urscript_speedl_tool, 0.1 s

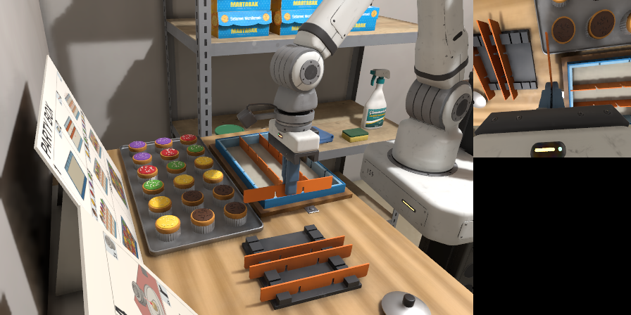R 109 394 637, 2 100 -7, -33 7 94, 1. Base. Camera 1250, 1 46 89, 100 -2 0

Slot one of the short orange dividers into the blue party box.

speedl(in_tool([-0.126, 0.211, -0.004, 0.36, -0.07, -0.08]), a=5)
rq_move(254)
set_base([0.000, 0.000, 0.00])
